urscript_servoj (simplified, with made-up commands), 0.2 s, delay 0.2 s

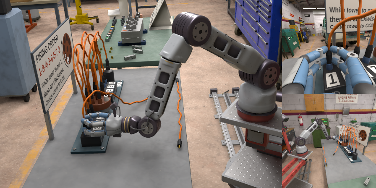R joints 26 48 107 -135 70 -106, 886 -472 106, 37 -93 -3, -93 -37 -2, 4, tips 19 -10 146, 18 10 146, -18 13 146, -18 -13 146. Torso joints 307. Base. Camera 1684 408 773, -72 -54 -43, -57 82 -8
servoj([0.4602, 0.8459, 1.8648, -2.3525, 1.2263, -1.8556])
rq_move(247)
set_thumb([0.019, -0.010, 0.146])
set_index([0.018, 0.010, 0.146])
set_middle([-0.018, 0.013, 0.146])
set_ring([-0.018, -0.013, 0.146])
set_torso([0.307])
set_base([0.000, 0.000, 0.0000])

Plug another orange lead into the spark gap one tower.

servoj([0.4559, 0.8442, 1.8722, -2.3502, 1.2324, -1.8441])
rq_move(219)
set_thumb([0.019, -0.020, 0.147])
set_index([0.018, 0.020, 0.146])
set_middle([-0.018, 0.020, 0.147])
set_ring([-0.018, -0.020, 0.146])
set_base([0.000, 0.000, 0.0002])
